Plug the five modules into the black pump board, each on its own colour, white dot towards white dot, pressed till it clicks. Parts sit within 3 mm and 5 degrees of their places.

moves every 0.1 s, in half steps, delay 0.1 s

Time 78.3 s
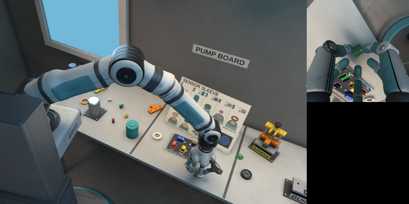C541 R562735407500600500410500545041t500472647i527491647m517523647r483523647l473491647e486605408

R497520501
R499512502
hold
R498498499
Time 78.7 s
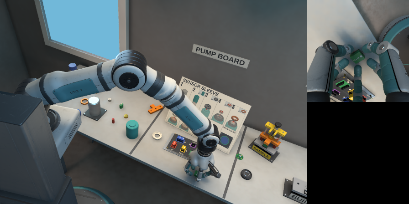C541 R563739407499600500410499545041t500472647i527491647m516523647r483523647l473491647e488607408

hold
Ri499501500r501499500
R497500501t500504500i496502500m498497500r503496500l504501500
R497502501500502500500t500505500i495502500m497496500r503495500l505502500
Rt500505500i495502500m497496500r504495500
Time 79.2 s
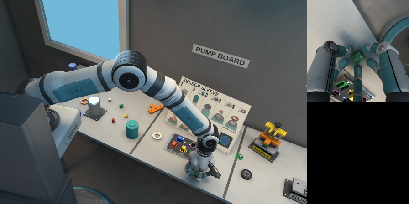C541 R562739407499600500411499545035t500475647i524492647m515521647r485520647l475492647e488607408

Rt500505500i495502500m497496500r504495500l505502500
Rt500505500i495502500m497496500r504495500l505501500
R498498499t500505500i494502500m497496500r504495500l505501500
Rt500505500i494502500m497495500r504494499l505502500
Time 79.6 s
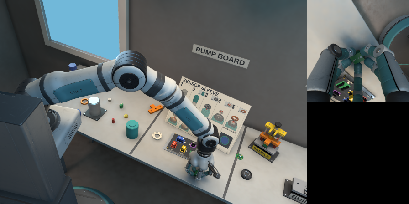C541 R562739407499600500411499545024t500480647i520494647m512517647r489516648l480493647e488607408

Rt500501499i498500499m500499499r502497498l501500499
Rt500511494i485505491m492488492r510486490l515505492
Rt500520488i473508481m484478482r517476480l527508482
Rt500526483i466511473m481473476r520471473l533511475
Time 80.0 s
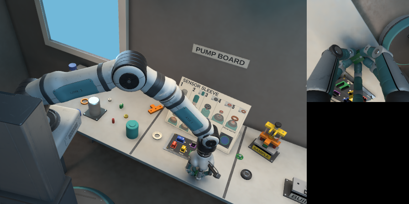C541 R562739407499600500411499545019t500482647i518495647m510514645r492514646l482494646e488607408

Ri467510474m483475478r518472474l532510475
Rm484475479r517472476l532509476
R498488499i467509475r516472476l531508477
R498474499t500524484
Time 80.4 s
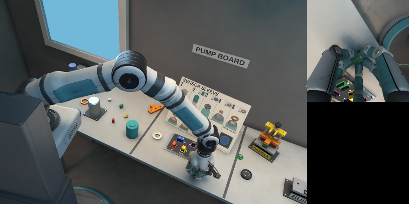C541 R562738407499600500411499545017t500482646i517495646m509514645r493513646l482495646e487607408

R499454502
R500434504
R497422514r515471476l532507477
R495414529
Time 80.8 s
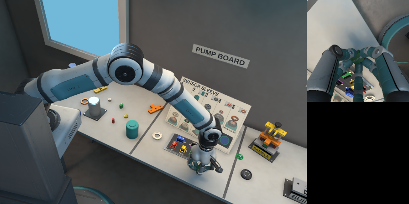C541 R562725408500600500411500545017t500482646i517495646m509514645r493513646l482495646e483598409

R495426554
R493450577
R494474584
R493492581
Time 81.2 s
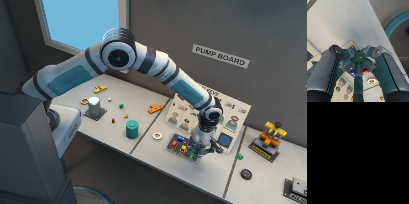C541 R561714423500600500411500545017t500482646i517495646m509514645r493513646l483495646e479592416

R494504563i467508475m485475480r514471477
R495510541
R495510520
R496504507
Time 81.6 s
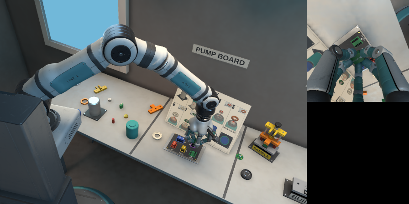C541 R560716434499600500411500545017t500482646i517495646m509514645r492513646l483495646e479593420

hold
Rt500525483m486475480r513471477l532507476
hold
R498506499499500497500
R497518501
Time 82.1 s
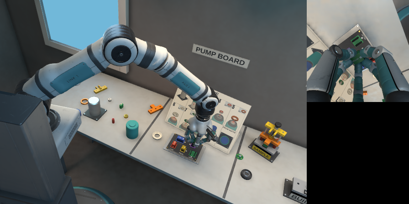C541 R560716434500600500411500545017t500482646i517495646m509514645r492513646l483495646e479593421

R497536501498500495500
R500550500497500494500m487475481r512471478l533507476
R498554499498500496500
R498548499499500497500
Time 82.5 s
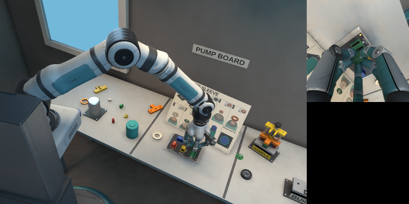C541 R560728434503600498411504545017t500482646i517495646m509514645r492513646l483494646e482598422

R498538499
R498526499
R498516499
R498508499
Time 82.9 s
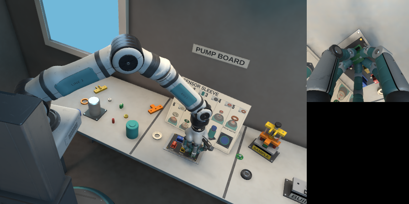C541 R560734434504600498411504545018t500482646i517495646m509514645r492513646l483494646e484602422

R498506499i466508474m488475482r511471479l533507475
R498508499
R498510499
R498516499
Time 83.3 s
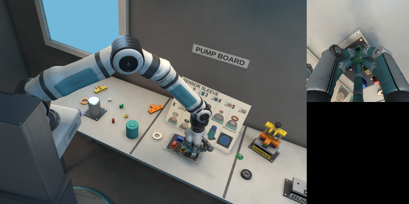C541 R560734434504600498411504545017t500482646i517495646m509514645r492513646l483495646e484602422

R496522500
R496528500t500524484i467510475m482475477r519472475l531510477
R496530500
hold
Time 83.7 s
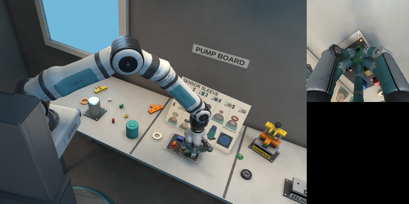C541 R560735434505600498411505545017t500482646i518495646m510514645r494514645l483496645e485603422

hold
R496520500t500523486i468509477m483476479r516473478l529508479
R496512500t500511494i483505491m491487492r508486491l515504492
R498502499t500499500i499500500m500499500r500499500l501500500
R498500499i501500500m501500500r500501500l499500500
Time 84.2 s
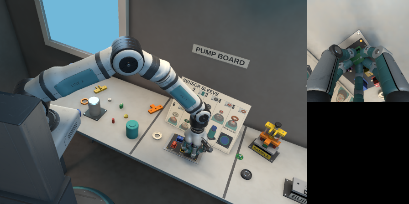C541 R560735434504600498411505545018t500482646i518495647m509514645r494514646l482496645e484603422

Rm500500499
Rt500500499i500500499m500500499r500500499l500500499
Rt500499499i500500499m500501499l499500499
Rt500495500i505498499m503504500r496504499l495498500
Rt500492501i506497500m505506501r492506500l493497501
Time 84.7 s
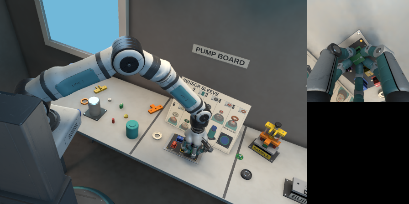C541 R560735434504600498411504545023t500480645i520495646m511516645r493516646l480495645e485603422

Rt500494501r491506501l494497501
R497494501t500500501i500499500m501500501r496501501l500498501
R497480501t500504499i495501498m498496499r502496499l504500499
R496462500t500512495i484505493m491487493r510486493l515504493
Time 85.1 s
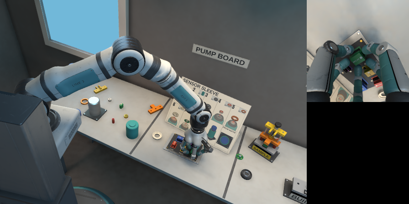C541 R560735434504600498411504545035t500474647i525492646m515521646r485521646l475492646e484602422

R490440501502504504500t500501500i499500501m499499501r500500501l501500501
R480424507505512507500t500503499i497501499m497497499r502497499l504501499
R454424516503520506500t500508497i491503495m494491495r505492495l510503495
R426434525501526503500t500497502i504499502m503504502r497504502l496499502
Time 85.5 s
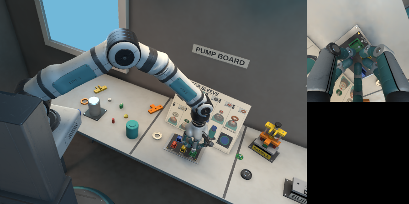C541 R557721435501600500414501551022t500480645i518494644m511515645r489515644l482494644e478591422

R410452534501528503500
R403468537502530501500
R399482537500530500500t500497501
R396492538499528502500r499501501
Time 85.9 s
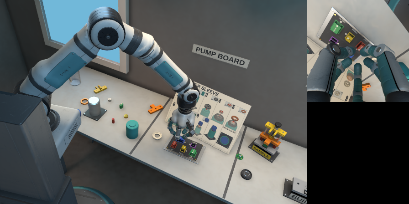C541 R537712443500600500427500569030t500477647i521493646m513518646r487518646l479493646e464577425

R396496538501528503500
R399498537502530501500
R399498537500530500500
R398498539499530502500
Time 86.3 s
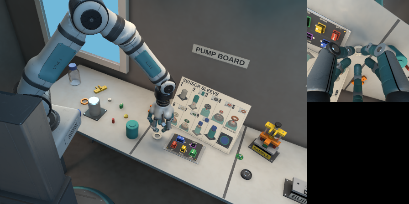C541 R514712451500600500445500583031t500476647i522493646m514519647r486519647l478493647e453569428

R398498539501530503500
R397500536502530501500
R397500536500530500500
R399498537500528500500
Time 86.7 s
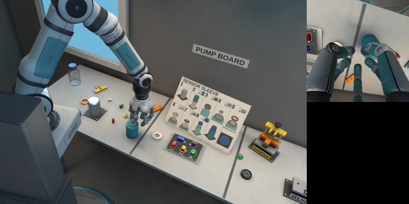C541 R491712459500600500465500594031t500476647i522493646m514519647r486519647l478493647e441564431

R399498537502528501500
R399500537501530503500
R399500537501530503500
R399498537502530501500
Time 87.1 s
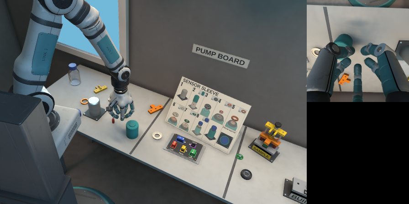C541 R469712468500600500487500599031t500476647i522493646m514519647r486519647l478493647e430560433

R399498537502530501500
R400500538501530503500
R400500538501530503500
R399498540502530501500
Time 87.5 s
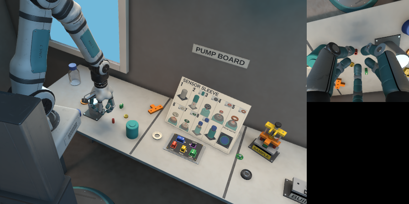C541 R446712476500600500510500599031t500476647i522493646m514519647r486519647l478493647e421559435

R398498539502528501500
R399500537501528503500
R400500538501530503500
R399500540501530503500
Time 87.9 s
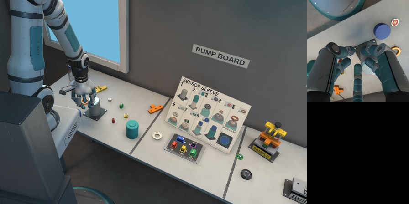C541 R423712484501600500532500595031t500476647i522493646m514519647r486519647l478493647e412559438

R399500540501530503500
R399502540501530503500
R400508538501530503500
R402516539502528501500
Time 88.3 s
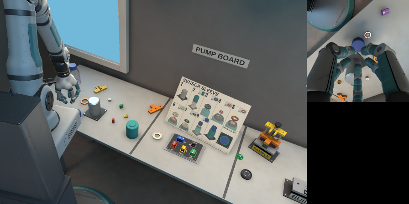C541 R401712492501600500553500585031t500476647i522493646m514519647r486519647l478493647e403561444

R413528536502526501500
R429536529501522503500
R455538518501514503500
R479534509501508503500
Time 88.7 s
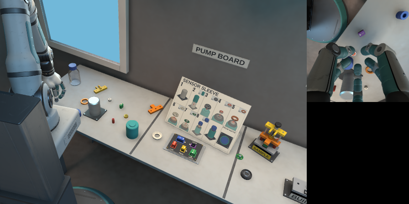C541 R383719499501600500567499574031t500476647i522493646m514519647r486519647l478493647e394567454

R494520503
hold
hold
hold
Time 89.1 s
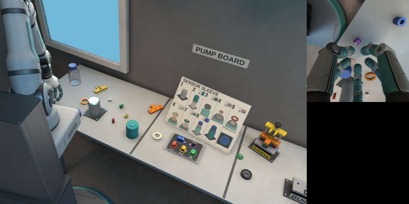C541 R381723500500600500569500572031t500476647i522493646m514519647r486519647l478493647e393569457

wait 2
R504498498
R505498496
R504498498
hold
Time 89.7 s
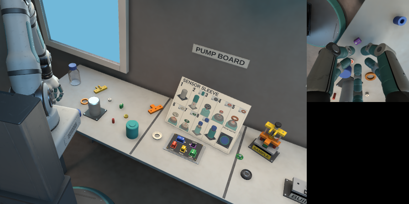C541 R382723500500600500569500572031t500476647i522493646m514519647r486519647l478493647e393569456

hold
R496512495
R490528494500502500500
R489544496
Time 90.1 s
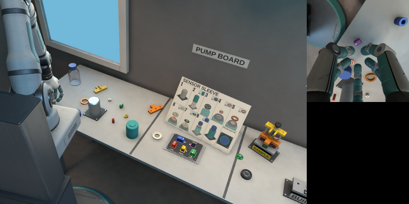C541 R380726500500600500569500572031t500476647i522493646m514519647r486519647l478493647e392571459

R490552497502502501500
R495546497
R499534497
R502524497500500500500
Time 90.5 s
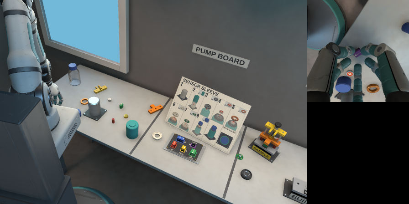C541 R379736499500600500570500571031t500476647i522493646m514519647r486519647l478493647e389577467

R502516497
R501508498
hold
hold
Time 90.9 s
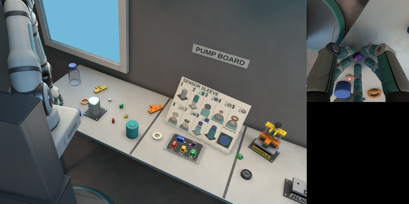C541 R379739499500600500570500571031t500476647i522493646m514519647r486519647l478493647e388579469

hold
Rt500504500i497501500m498497500r503497500l503501500
R501500498t500506500i495501500m497496500r503496500l505502500
Rm497496500r504495500
Rt500506500i495501500m497495500r503495500l505502500
Rt500506500i495502500m497495500r504495500l505502500
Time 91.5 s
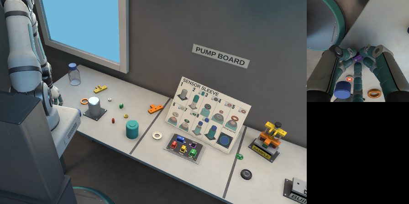C541 R379739499500600500570500571020t500483647i518494647m511515647r490514647l482494647e388579469

Rt500506500i495502500m496495500r504495500l505502500
Rt500506499i499500499m496495499r503497499l501500499
Rt500506496i492503495m495493495r505492494l508502495
Rt500515490i479507486m488483486r513482485l521506486
